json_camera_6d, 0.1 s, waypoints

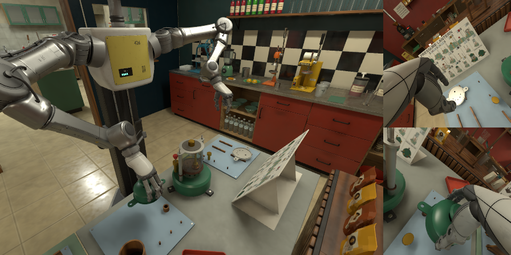R -171 230 717, -4 86 51, 75 37 -56, 95, tips 10 0 135, 31 108 133, 7 115 132, -23 107 129. L 169 -96 997, 0 88 48, -75 -32 58, 25, tips 14 -22 134, 16 -80 135, 7 -47 80, -11 -43 71. Base. Camera 700, 0 -88 -48
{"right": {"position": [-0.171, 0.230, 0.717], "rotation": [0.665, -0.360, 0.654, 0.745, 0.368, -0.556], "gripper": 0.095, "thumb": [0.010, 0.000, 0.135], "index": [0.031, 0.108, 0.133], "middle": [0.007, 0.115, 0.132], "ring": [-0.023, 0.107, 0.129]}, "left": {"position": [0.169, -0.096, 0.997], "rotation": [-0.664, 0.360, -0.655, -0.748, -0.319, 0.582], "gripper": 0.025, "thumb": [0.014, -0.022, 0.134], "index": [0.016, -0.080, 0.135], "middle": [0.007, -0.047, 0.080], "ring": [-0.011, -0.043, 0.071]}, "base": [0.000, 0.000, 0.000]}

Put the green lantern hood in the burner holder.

{"right": {"position": [-0.182, 0.279, 0.729], "rotation": [0.667, -0.361, 0.651, 0.744, 0.364, -0.560], "gripper": 0.081, "thumb": [0.013, 0.017, 0.136], "index": [0.030, 0.101, 0.134], "middle": [0.006, 0.108, 0.133], "ring": [-0.021, 0.102, 0.130]}, "left": {"position": [0.170, -0.097, 0.997], "rotation": [-0.663, 0.366, -0.654, -0.749, -0.317, 0.582], "gripper": 0.025, "thumb": [0.014, -0.022, 0.134], "index": [0.016, -0.080, 0.136], "middle": [0.007, -0.047, 0.080], "ring": [-0.011, -0.043, 0.071]}, "base": [0.000, 0.000, 0.000]}
